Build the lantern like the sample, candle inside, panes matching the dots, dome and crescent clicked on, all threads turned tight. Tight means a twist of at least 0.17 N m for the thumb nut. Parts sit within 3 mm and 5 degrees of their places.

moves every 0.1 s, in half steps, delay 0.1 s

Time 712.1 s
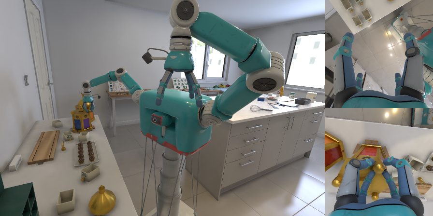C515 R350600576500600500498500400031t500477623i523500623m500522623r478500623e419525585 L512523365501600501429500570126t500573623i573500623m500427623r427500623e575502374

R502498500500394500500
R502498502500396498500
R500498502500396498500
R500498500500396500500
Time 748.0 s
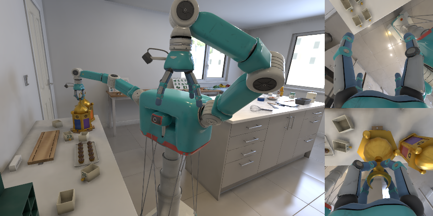C515 R332576577498600502532499595016t500485622i514500623m500515623r484500622e405536576 L512523365501600501429500570126t500573623i573500623m500427623r427500623e576502373

R502506502m502466473
R502506502m502466473
R500508500m502466473
R500506500m502466473
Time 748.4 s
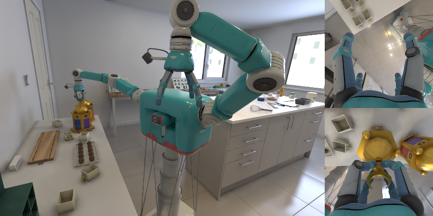C515 R332578577498600502532499595016t500485622i514500623m500515623r484500622e405536577 L512523365501600501429500570126t500573623i573500623m500427623r427500623e576502373

R502504500m502466473
R502504500m502466473
R500504500m502466473
R500504500t501525483i463500468m502464470r534500473
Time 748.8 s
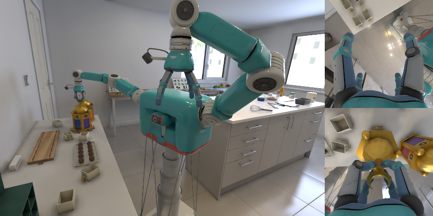C515 R333579577498600502533499595016t500485622i514500623m500515623r484500622e405536577 L512523365501600501429500570126t500573623i573500623m500427623r427500623e576502373

R500498500t501529478i459500460m502460462r538500466
Rt501529478m502460462
Rt501529478m502460462
Rt501529478m502460462
Rt501529478m502460462
Rt501529478m502460462
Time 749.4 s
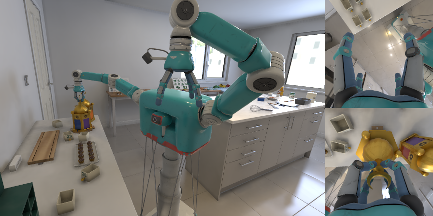C515 R332579577498600502532499595016t500485622i514500623m500515622r484500622e405536577 L512523365501600501429500570126t500573623i573500623m500427623r427500623e576502373

Rt501524484i464500469m502464471r534500474
R500504500t501523485i465500471m503466473r532500476
R500510500t501523485m503466473
R500514502t501526482i462500466m502462468r536500471
R500518502t501529478i459500460m502460462r538500465
R500522500t501531475i457500454m502458457r541500460
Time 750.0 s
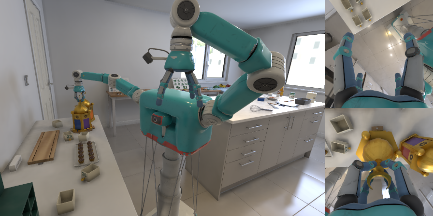C515 R333580577497600502533499595016t500485622i514500622m500514622r485500622e406536577 L512523365501600501429500570126t500573623i573500623m500427623r427500623e576502373

R500524500t501531475m502458457r540500461
R500526500i457500456r540500461
R500528500t500531475
R498528500
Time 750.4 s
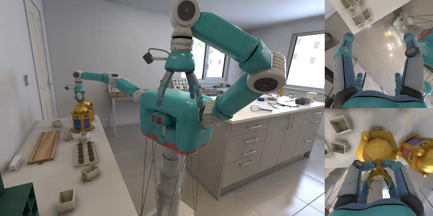C515 R333580577496600502533500594016t500485621i514500622m500514622r485500621e406536577 L513523365501600501429500570126t500573623i573500623m500427623r427500623e576502373

R498530500
hold
R498524500
R500516500
R500508500
R500500500
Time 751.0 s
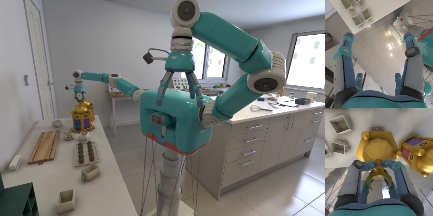C515 R333580577497600502533499594016t500485621i514500622m500514622r485500621e406536577 L512523365501600501429500570126t500573623i573500623m500427623r427500623e576502373

R500494500
R500492500
R500490500t500530477i459500459m500459460r539500463
hold
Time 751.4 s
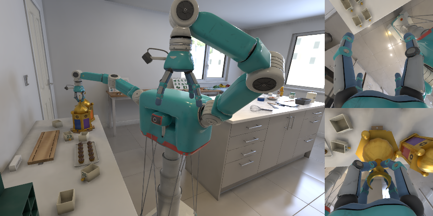C515 R332580577498600502532498595016t500485621i514500622m500514622r485500621e405537577 L512523365501600501429500570126t500573623i573500623m500427623r427500623e576502374

Rt500531475i458500456m500458457r541500460
Rm500458456
hold
Rt500519488i471500480m500471480r528500481
R502490500t500502499i497500499m500497499r503500499
R502488500t500499500i501500500m500501500r499500500
Rt500498500i502500500m500502500r498500500
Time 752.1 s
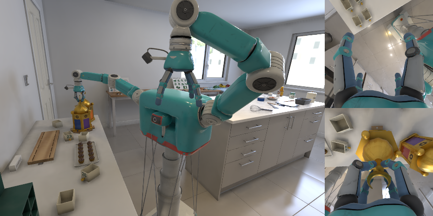C515 R332579577498600502532499595020t500483622i516500624m500517623r483500623e405536577 L512523365501600501429500570126t500573623i573500623m500427623r427500623e576502374

R502486500t500497499i503500499m500502499r498500499
R502478500t500493500i509500499m500507499r494500499
R500464502t500483501i519500499m500518499r484500500
R500446502t500478501i523500500m500523500r478500501
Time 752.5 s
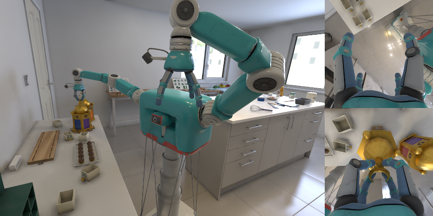C515 R332574577498600502533499595035t500475622i524500623m500524623r476500622e404536576 L512523365501600501429500570126t500573623i573500623m500427623r427500623e576502373

R502436500t500484501
R504440499t500491500
R504448499m500504500
R504450499
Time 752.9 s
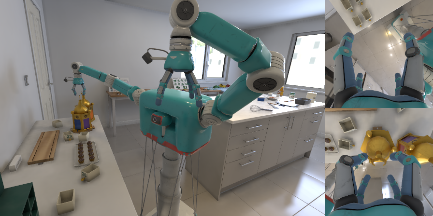C515 R333562577498600502532499595069t500459623i541500623m500541623r459500623e401535570 L512523365501600501429500570126t500573623i573500623m500427623r427500623e576502373

R508454499
R517466495e511482508
R525478492e527482530
R529480491e530484534
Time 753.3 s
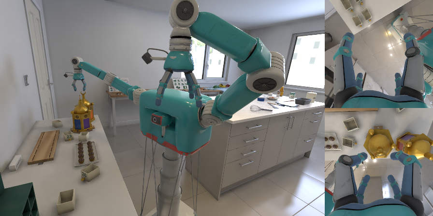C515 R336554576498600502532498595069t500458623i542500623m500541623r459500623e403532571 L512523365501600501429500570126t500573623i573500623m500427623r427500623e576502374

R529480489e527486528
R531482489e527488528
R550488482e544492546
R577492474e560496561
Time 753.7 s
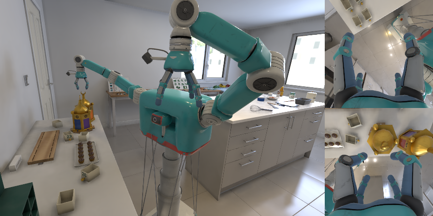C515 R344551573498600502532498595069t500458623i542500623m500541623r459500623e410529579 L512523365501600501429500570126t500573623i573500623m500427623r427500623e576502373

R586496470e564504559
R577498472
R555498479
R536498486
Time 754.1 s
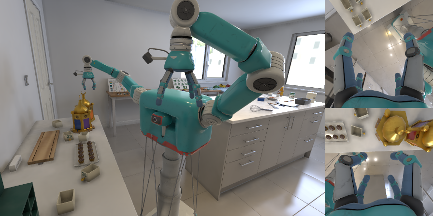C515 R360551567498600502532499595069t500458623i542500623m500541623r459500623e422530589 L512523365501600501429500570126t500573623i573500623m500427623r427500623e575502374

R521498493
hold
hold
hold
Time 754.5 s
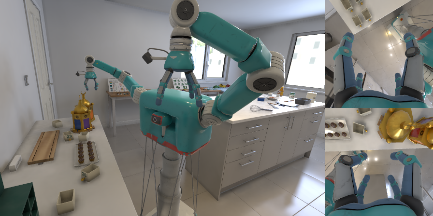C515 R363551566498600502532499595069t500458623i542500623m500541623r459500623e423530591 L512523365501600501429500570126t500573623i573500623m500427623r427500623e576502374

hold
hold
hold
hold
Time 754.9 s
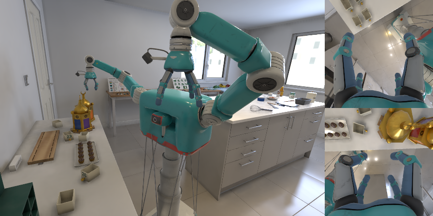C515 R363551566498600502532499595069t500458623i542500623m500541623r459500623e423530591 L512523365501600501429500570126t500573623i573500623m500427623r427500623e576502374

hold
hold
hold
hold
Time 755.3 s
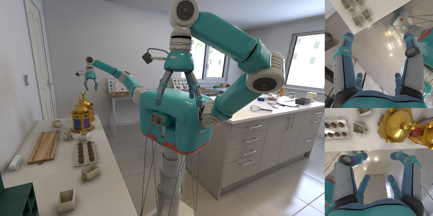C515 R363551566498600502532499595069t500458623i542500623m500541623r459500623e423530591 L512523365501600501429500570126t500573623i573500623m500427623r427500623e576502374

done
